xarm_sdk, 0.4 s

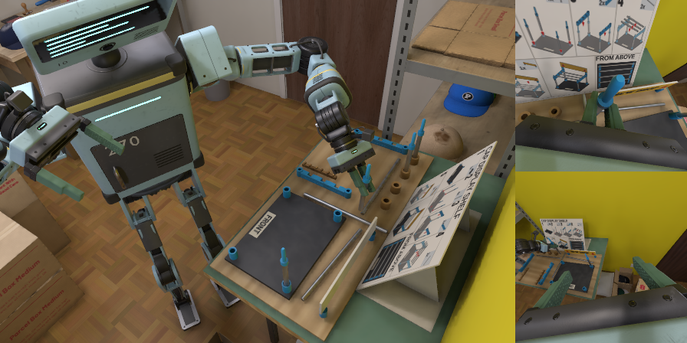R 447 -101 510, 61 56 -57, 70 -71 5, 110. L 518 463 180, 71 5 -70, 6 -100 0, 13. Base. Camera 1010 -37 937, -66 27 -70, 47 88 -10
right.set_servo_cartesian([447.5, -100.8, 509.6, 174.8, -55.3, 48.9])
right.set_gripper_position(850)
left.set_servo_cartesian([517.6, 463.4, 179.5, -179.8, -45.5, 3.5])
left.set_gripper_position(100)
base.move(0.0, 0.0, 0.0)

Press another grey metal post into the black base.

right.set_servo_cartesian([446.9, -100.5, 509.7, 174.7, -55.4, 48.9])
left.set_servo_cartesian([470.3, 422.4, 162.6, -180.3, -45.4, -2.7])
left.set_gripper_position(0)
